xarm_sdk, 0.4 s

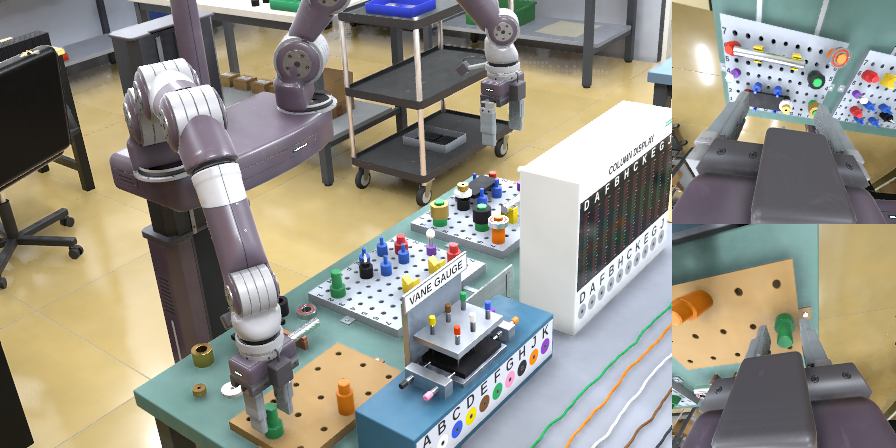R 504 -385 56, -1 0 -100, 0 -100 0, 44. L 404 423 216, 0 0 -100, 0 -100 0, 94. Base. Camera 1320 -1019 892, -63 63 -46, 74 67 -10
right.set_servo_cartesian([503.6, -385.1, 55.6, -179.8, 0.7, 0.0])
right.set_gripper_position(396)
left.set_servo_cartesian([403.6, 422.7, 215.7, 179.9, 0.1, 0.0])
left.set_gripper_position(850)
base.move(0.0, 0.0, 0.0)

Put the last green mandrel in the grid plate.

right.set_servo_cartesian([503.5, -385.5, 35.0, -179.9, 0.5, 0.0])
left.set_servo_cartesian([403.3, 422.7, 215.8, 179.9, 0.1, 0.0])
base.move(0.0, 0.1, 0.0)
